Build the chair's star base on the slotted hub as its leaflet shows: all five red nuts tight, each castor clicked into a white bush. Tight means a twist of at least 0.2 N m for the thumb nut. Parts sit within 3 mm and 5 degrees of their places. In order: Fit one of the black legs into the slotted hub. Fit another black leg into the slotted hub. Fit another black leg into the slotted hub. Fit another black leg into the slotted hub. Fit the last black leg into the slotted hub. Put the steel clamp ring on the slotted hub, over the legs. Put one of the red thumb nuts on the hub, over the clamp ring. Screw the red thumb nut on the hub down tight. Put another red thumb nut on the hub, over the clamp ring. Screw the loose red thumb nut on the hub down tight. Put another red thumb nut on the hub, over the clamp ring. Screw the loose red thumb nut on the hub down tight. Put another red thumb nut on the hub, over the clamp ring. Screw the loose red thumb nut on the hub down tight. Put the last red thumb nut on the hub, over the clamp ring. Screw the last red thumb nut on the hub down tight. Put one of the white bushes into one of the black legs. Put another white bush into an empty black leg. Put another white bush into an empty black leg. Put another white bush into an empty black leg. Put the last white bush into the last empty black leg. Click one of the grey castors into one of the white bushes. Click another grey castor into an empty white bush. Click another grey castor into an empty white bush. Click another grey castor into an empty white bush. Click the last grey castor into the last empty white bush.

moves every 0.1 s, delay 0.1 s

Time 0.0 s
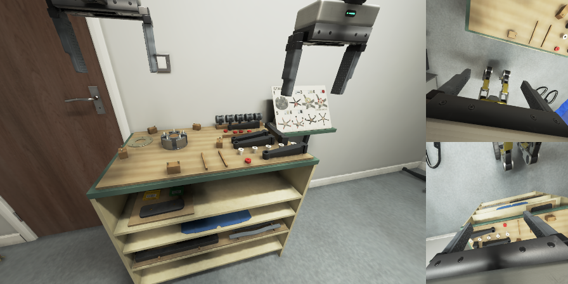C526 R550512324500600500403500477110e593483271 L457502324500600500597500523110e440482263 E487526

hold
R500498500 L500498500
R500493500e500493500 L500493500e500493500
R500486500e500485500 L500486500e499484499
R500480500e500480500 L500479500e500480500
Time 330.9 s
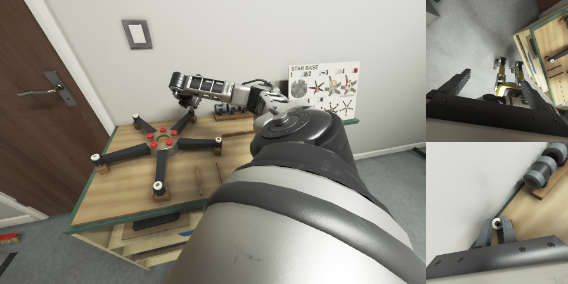C541 R479589413510575565589523460022e540551349 L419496209500600500550500587110e439476149 E440542

R497503502494500485500
R496502501494500487500
R496502501495500490500
R497502501498500494500
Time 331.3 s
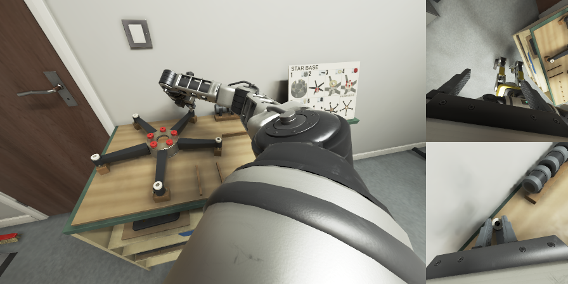C541 R478590414525578558591501459022e528552349 L420496209500600500550500587110e439476149 E440542

R498502501
hold
hold
hold
R499504500
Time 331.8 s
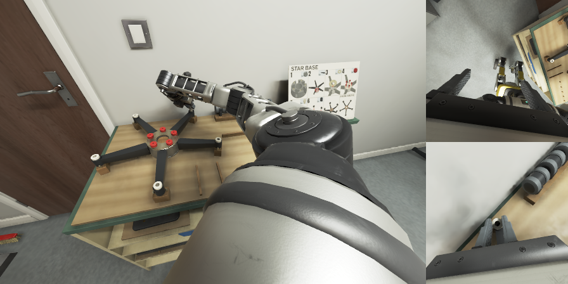C541 R477590414527577558591499458022e526552349 L419496209500600500550500587110e439476149 E440542

R499508500
R499508500
R500506500
hold
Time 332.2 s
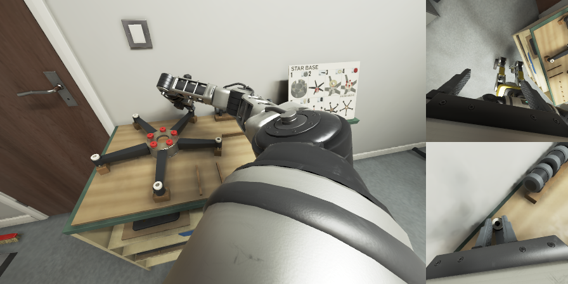C541 R477593414527577558591500459022e527553349 L419496209500600500550500587110e439476149 E440542

R500502500500500500513
hold
hold
hold
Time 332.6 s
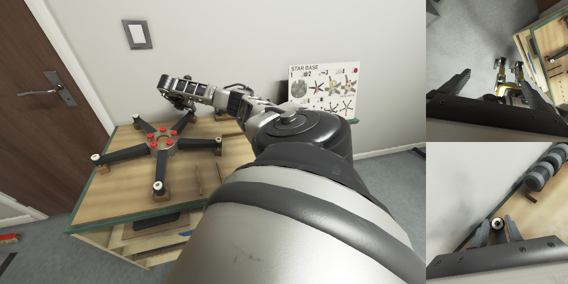C541 R477594414527577558591500459035e527554349 L419496209500600500550500587110e439476149 E440542

R500499500
R500492500
R503484501499499500500
R516480502499496500500
R531481504499492501500
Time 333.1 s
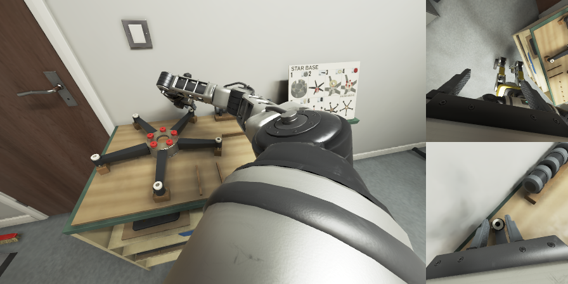C541 R478589414526577558592499460035e530551350 L419496209500600500550500587110e439476149 E440542

R544486506498487501500
R550490506497484500522
R551494506498482500500
R551499506498480501500
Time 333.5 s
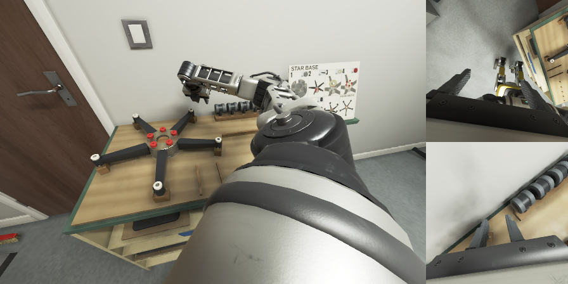C541 R498584416513579560598499480057e556540346 L419496209500600500550500587110e439476149 E440542

R551504505499480501500
R551508505500482501500
R547512505501485501500e527469478
R541514505501488501500
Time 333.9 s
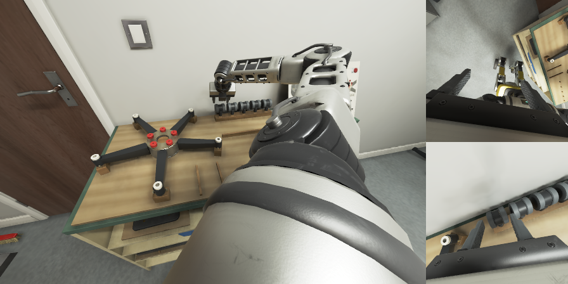C541 R517586418497580560600500505057e571525338 L419496209500600500550500587110e439476149 E440542

R531512504501491500500
R520508503501494500500
R509504501
hold
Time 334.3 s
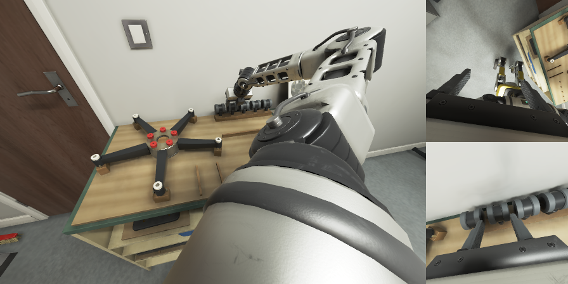C541 R532591420487578561598500520057e577519333 L419497209500600500550500587110e439476149 E440542

hold
R500500500
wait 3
R499501501
R499503502
R499505503501500499500
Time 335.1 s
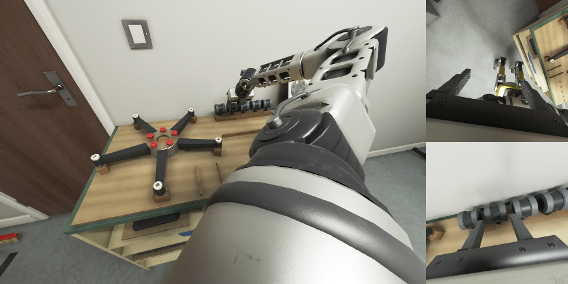C541 R532591420488578561598500520057e577519333 L419497209500600500550500587110e439476149 E440542

R499505503
R499505503
R499504503
R499504503
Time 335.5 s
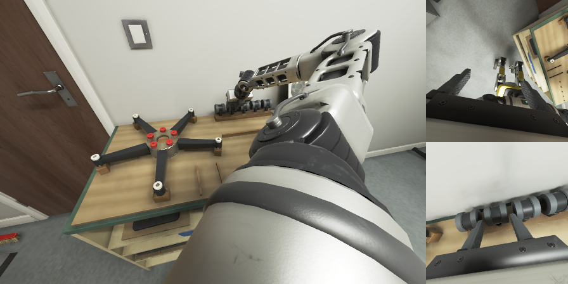C541 R532593421488578561598499520057e576520334 L419497209500600500550500587110e439476149 E440542

R499504504
R500505504
R499505503
R499504503
